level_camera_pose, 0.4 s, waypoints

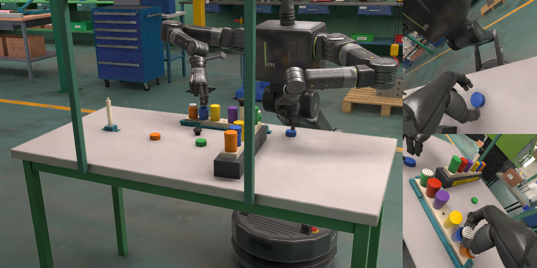R -7 530 1874, 0 100 0, 3 0 -100, 23, tips 15 25 124, 25 63 126, 7 64 125, -10 43 56, -22 42 51. L 324 585 1720, 0 100 0, 2 0 -100, 55, tips 15 -12 125, 24 -81 125, 7 -81 125, -10 -40 66, -21 -39 59. Base. Camera 632, -1 34 94, 100 3 0
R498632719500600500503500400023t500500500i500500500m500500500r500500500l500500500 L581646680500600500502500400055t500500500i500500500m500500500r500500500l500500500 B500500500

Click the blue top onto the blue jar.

R498633719500600500503500400008t503521494i497488496m500493497l501500500 L581647680500600500502500400053t500498500i500501500m500501500r500500499
